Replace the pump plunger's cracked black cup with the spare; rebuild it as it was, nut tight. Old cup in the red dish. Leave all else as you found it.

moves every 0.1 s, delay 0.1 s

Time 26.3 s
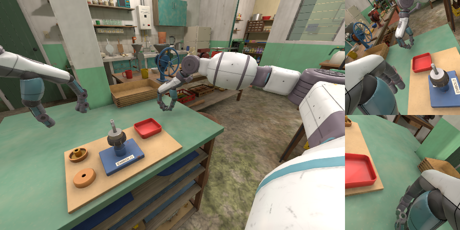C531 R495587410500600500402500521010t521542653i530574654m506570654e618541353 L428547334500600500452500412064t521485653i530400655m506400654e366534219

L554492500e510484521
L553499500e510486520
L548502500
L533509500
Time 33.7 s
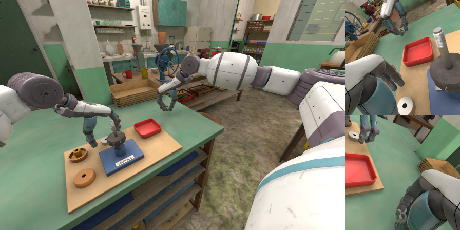C531 R495587410500600500402500521010t522541653i529574654m506570655e619541353 L433583354500600500452500412081t521493653i530391655m506391655e372551232

L501444499e501467504
L502443498e502467504
L507445494e503469504
L515448488e502469500
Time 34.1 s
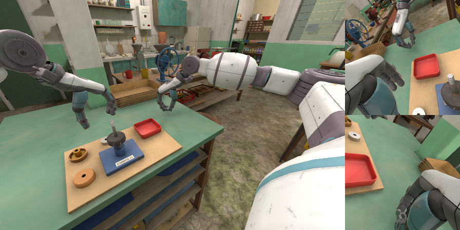C531 R495587410500600500402500521010t522541653i529574654m506570655e618541353 L434559353500600500452500412081t521493653i530391655m506391655e372538234

L526459478
L533471469
L537485466
L535495468e497492492
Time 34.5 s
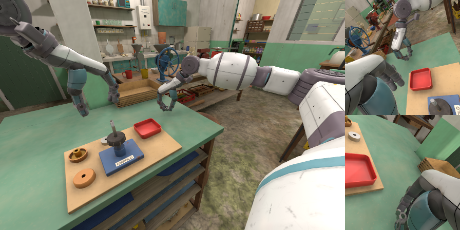C531 R494587410500600500402500521010t522541653i529574654m506570655e618541353 L446546341499600501452500412081t521493653i530391655m506391655e372529231

L525507477e497497493
L513514487
L505511495
hold
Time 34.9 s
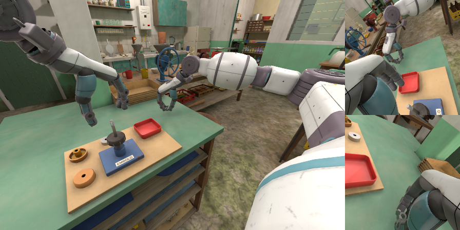C531 R495587410500600500402500521010t522541653i529574654m506570655e618541353 L454550334499600500452500412081t521493653i530391655m506391655e371529229

hold
hold
L500511500t500497500i500501500m500502500
L500522500t500494500i500504500m500505500
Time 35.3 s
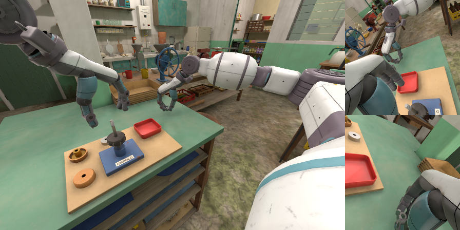C531 R494587410500600500402500521010t522541653i529574654m506570655e618541353 L454551334500600500452500412081t521493653i530391655m506391655e370530229

L500532501
L500534501t500496500i500504500m500505500
L500534500t500496500i500504500m500505500e497517496
L500528499t500496500i500504500m500505500
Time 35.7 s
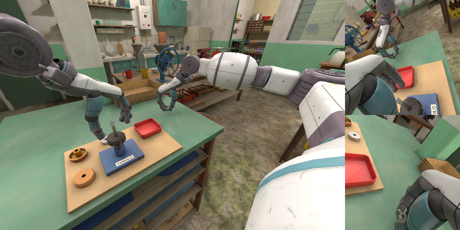C531 R495587410500600500402500521010t522541653i529574654m506570655e619541353 L454565334500600500452500412069t521487653i530396655m506397655e370538228

L500520499i500505500m500505500
L500513500t500497500i500505500m500505500
Lt500496500i500505500m500505500
Rt502515495m500498499 L500502500i500505500m500505500
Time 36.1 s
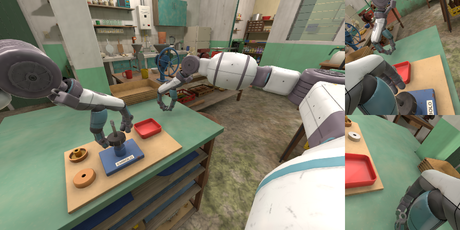C531 R495587410500600500402500521010t522541653i529574654m506570655e619541353 L454571334500600500452500412059t521483653i530402655m506404655e369542228

L500500500t500496500i500505500m500505500
Lt500496500i500506500m500505500
Lt500496500i500506500m500500499
Lt500500499i500501500m500501500
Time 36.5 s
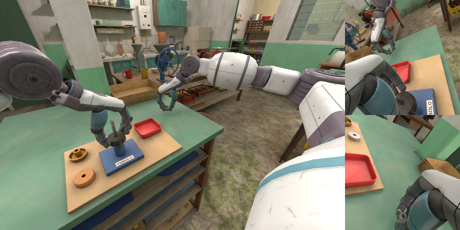C531 R495587410500600500402500521010t521542652i529574654m506570655e618541353 L454571334500600500452500412052t521480653i530408655m506407655e369542228

Lt500496499i500502499m500502499
Lt500493499i500504499m500504499
Lt501491499i499506499m500504499
L500498500
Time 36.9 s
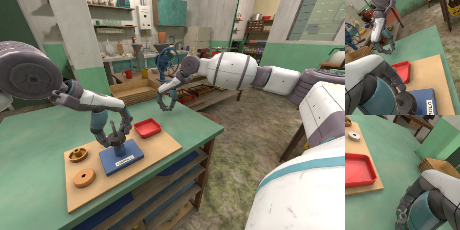C531 R495587410500600500402500521010t521542652i529574654m506570655e618541353 L454571334500600500452500412050t521479653i530408655m506407654e369542228

L500490500t501491499i500507499m500505499
L500480500
L500471499
L500465499t500491499e503478503
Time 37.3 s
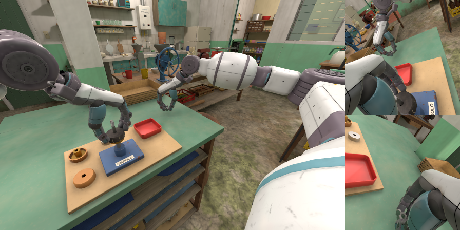C531 R495587410500600500402500521010t521542652i529574654m506570655e618541353 L454564334500600500452500412050t522479653i530409655m506408654e370538228

L499462500e502476501
L501462502500499500500
L505466511500497500500t500495500i499505500m500504500
L511473524500496500500t500496500i500504500m500503500
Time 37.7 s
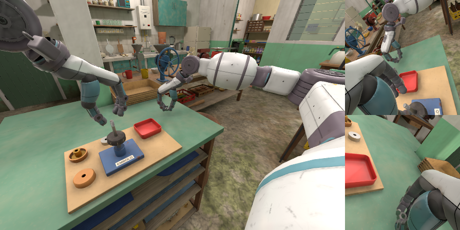C531 R495587410500600500402500521010t521542652i529574654m506570655e619541354 L455548336500600500454500411035t522470652i530415654m506412653e372529232

L515485530500495500500t500502501i500499501m500500501
L510496520t500500501i500501501m500503501
Lt500499501i500503501
Lt500497500i500505500m500505500
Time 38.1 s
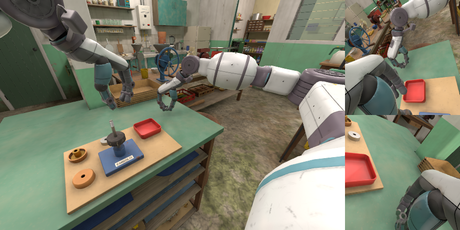C531 R494587410500600500402500521010t521542652i529574654m506570655e618541353 L459545344500600499458499409032t522469653i530417655m506416655e376525238

Lt500496500i500506500m500505500
Lt499496500i500506500m500505500
Li500506500m500505500
Lt500497500i500506500m500505500
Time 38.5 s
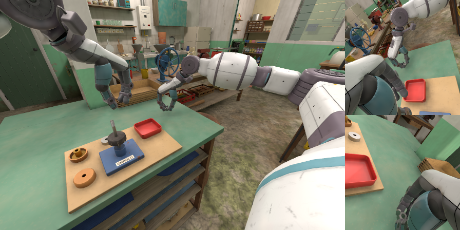C531 R494587410500600500402500521010t521542652i529574654m506570655e618541353 L459545344500600500458500409020t521464653i530425655m506422655e376525238

Lt500496500i500506500m500505500
Lt500496500i500506500m500505500
Lt500496500i500507500m500505500
Lt500496500i500506499m500505500
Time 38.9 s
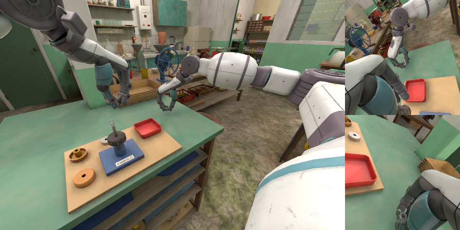C531 R495587410500600500402500521010t521542652i529574654m506570655e618541353 L459545344500600500458500409010t521460653i530432655m506428655e376525239

Lt500496500i500504499m500505500
Lt500496500m500505500
Li500498500m500502500
L498501496500501500500t500502500i500490500m500493500
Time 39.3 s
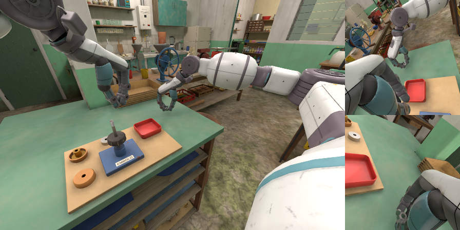C531 R495587410500600500402500521010t521542652i529574654m506570655e618541353 L459545344500600500458500409001t522455653i530436654m506433655e376525238

L495503489500502500500t500506500i500487500m500489500
L492506483500503500500t500510500i500486500m500487500
L490507480500504500500t500511500i500487500m500488500
L492508482500504500500t500512500i500488500m500489500
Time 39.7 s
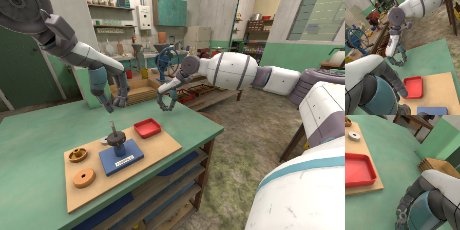C531 R495587410500600500402500521010t521542652i529574654m506570655e618541353 L456547338500600501454500411024t522464653i530420654m506419655e373528233

L494510488t500511500i500488500m500489500
L498509494t500511500i500489500m500489500
Lt500512500i500489500m500489500
Lt500512500i500489500m500489500
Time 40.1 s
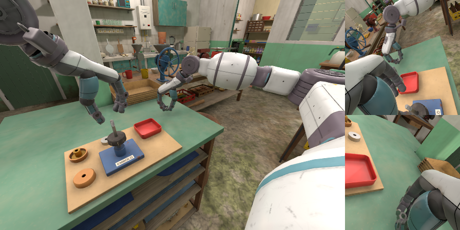C531 R495587410500600500402500521010t521542652i529574654m506570655e619541353 L454550334500600500452500412052t521478653i530405654m506405655e371531230

Lt500512500i500489500m500489500
Rt503514496m500497499 Lt500511500i500489500m500489500
hold
hold
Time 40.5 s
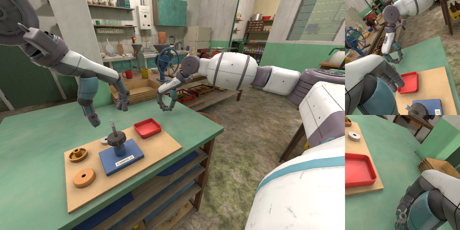C531 R495587410500600500402500521010t521542653i529574654m506570655e618541353 L454550334500600500452500412079t521491653i530392654m506392655e371531230

hold
Lt500501500
hold
Lt500498500i500502500
L500506500t500494500i500505500m500504500
L499516500i500506500m500505500e498506497
L499527499t500495500i500506500m500505500e497513496
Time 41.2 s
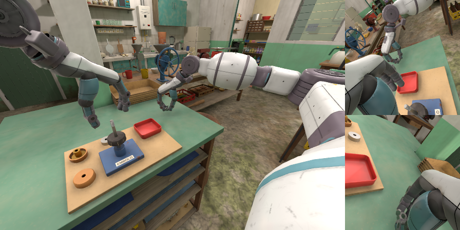C531 R494587410500600500402500521010t521541653i529574654m506570655e618541353 L454553334500600500452500412074t521489653i530395654m506394655e371532230

L499533499t500496500i500506500m500505500e496519495
L499535499t500496500i500506500m500505500e497520496
L500531500t500496500i500505500m500505500e498517497
L500524500t500496500i500505500m500505500e499513498
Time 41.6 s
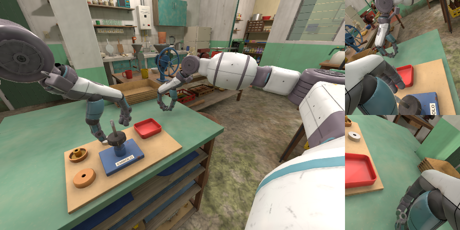C531 R495587410500600500402500521010t521541653i529574654m506570655e619541353 L454566334500600500452500412063t521484653i530402654m506400655e369540228

L500517500t500496500i500505500m500505500
L500508500t500496500i500504500m500505500
L500503500t500496500i500504500m500505500
Lt500496500i500499500m500505500
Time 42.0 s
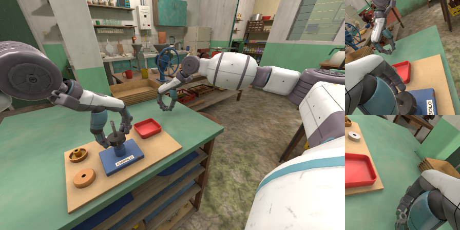C531 R495587410500600500402500521010t521541653i529574654m506570655e618541353 L454571334500600500452500412053t522480653i530407654m506406655e369543228

Lt500501500m500501500
Lt500497500i500502500m500501499
Lt500493499i500505500m500502499
Lt500489499i500507500m500504499
Li500506499
Lt500490499i500508499m500506499
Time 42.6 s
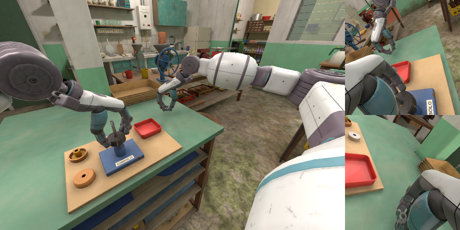C531 R495587410500600500402500521010t521541653i529574654m506570655e618541353 L454571334500600500452500412050t521478653i530407655m506407655e369543228

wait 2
L500499500
L500497501
L500491501
L500484500
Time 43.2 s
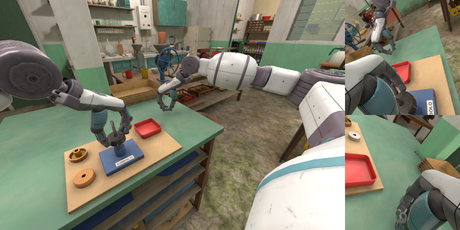C531 R495587410500600500402500521010t521541653i529574654m506570655e618541353 L454570334500600500452500412050t521478653i530408655m506408655e369542228

L500478500
L500475500
L500474500e503483504
L500473500e502482502
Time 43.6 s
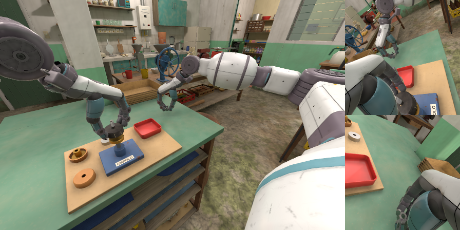C531 R495587410500600500402500521010t521541653i529574654m506570655e618541353 L454559335500600500452500412050t521478653i530408655m506408655e370536229

L500474500e503484503
L501474501t501489498i499506499m500504499e504486505
L505474510500498500500e508483512
L510476521500496500500e513479520
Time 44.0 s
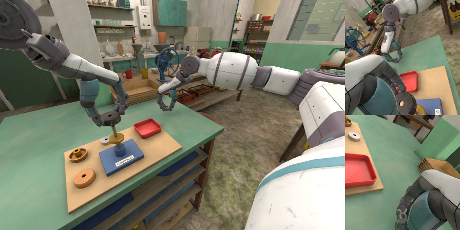C531 R495587410500600500402500521010t521541653i529574654m506570655e619541354 L455548336500600500453500412050t521478653i530408655m506408655e372530232

L517485535499493500500e519481530
L522496545499491500500e525485538
L524503550500490500500e528489540
L523508550501490500500e528492537
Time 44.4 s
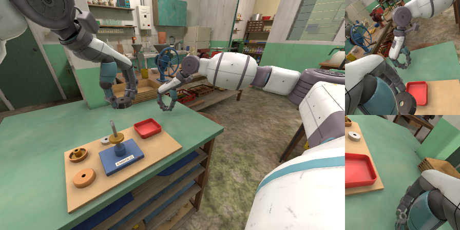C531 R494587410500600500402500521010t521541653i529574654m506570655e618541353 L463545353500600499464499407050t521478653i529408655m505408655e382523246

L521519545501490501500e526499533
L518531538502492501500e522509529
L513543527502495500500e511519517
L507553516e503526509
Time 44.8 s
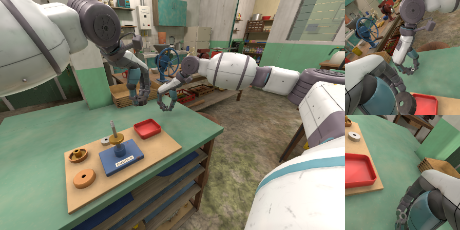C531 R494588410500600500402500521010t521541653i529574654m506570655e618541353 L471557369500600499475499403050t521478653i529408655m505408655e391526258

L502555507e498529503
L500556501e494532498
L499549500e496527499
L500541500
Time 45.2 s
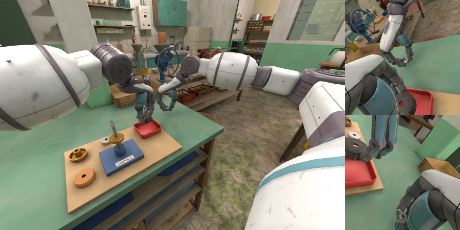C531 R495587410500600500402500521010t521541653i529574654m506570655e619541353 L471579371500600500475500403050t521478653i529408655m505408655e391537259

L501529500
L500520499
L500510499
hold
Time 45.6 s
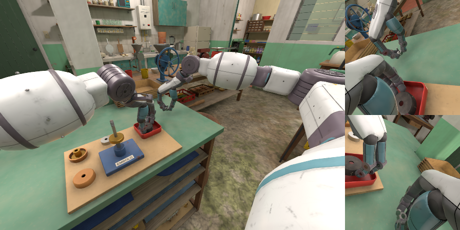C531 R495587410500600500402500521010t521541653i529574654m506570655e619541353 L472588371500600500475500403050t521478653i529408655m505408655e390543259

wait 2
L500501500t500494500i500503500m500502500
Lt500501500i500501500m500501500
Li500499500m500499500
hold
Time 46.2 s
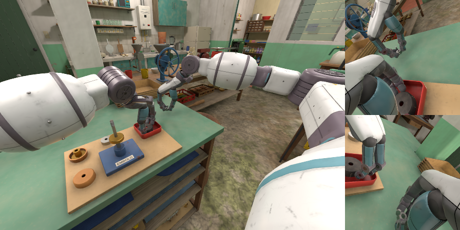C531 R495587410500600500402500521010t521541653i529574654m506570655e618541353 L472588371500600500475500403052t521480653i530408655m505407655e390543259

Lt500500499i500499500m500498500
Rt504513496i500489496m500496498 Lt500501500i500498500
Lt500504500i500495500m500496500
Lt500503501m500496500
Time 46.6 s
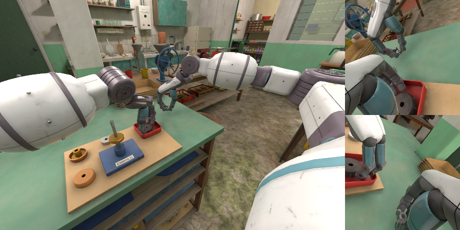C531 R495587410500600500402500521010t522541653i530574654m506570654e618541353 L472588371500600500475500403055t521481653i530406655m505405655e390543259

Lt500501500
hold
hold
L500489500t500503500i500497500m500497500
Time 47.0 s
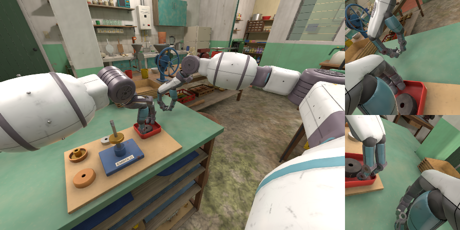C531 R495587410500600500402500521010t522541653i530574654m505569654e618541353 L472588371500600500475500403060t521483653i530402655m505402655e390543259

L500477500t500506500i500493500m500494500e502485502
L500461500t500508500i500492500m500492500e502476501
L500450500e504471502
L499443499e503469499
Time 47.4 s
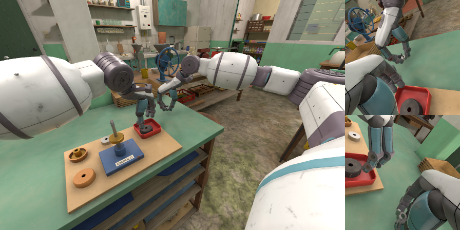C531 R495587410500600500402500521010t522541653i530574654m505569654e618541353 L472574371500600500475500403075t521490653i530394655m505394655e391534259

Rt502514496m501498499 L497443495e502468497
L491447487
L484454477
L477465466500498500500
